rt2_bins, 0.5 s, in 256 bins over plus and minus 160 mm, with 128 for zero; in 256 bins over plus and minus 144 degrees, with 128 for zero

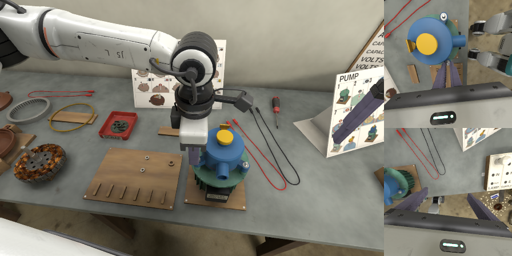R 441 -287 278, 0 0 -100, -11 -99 0, 128. L 381 79 181, 0 0 -100, -98 -21 0, 12. Base. Head 15 48. Camera 146 21 559, 65 17 -74, 26 -97 0

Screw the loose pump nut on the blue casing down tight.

0 128 128 128 128 128 128 0 132 127 128 128 128 100 255 128 128 128 128 128
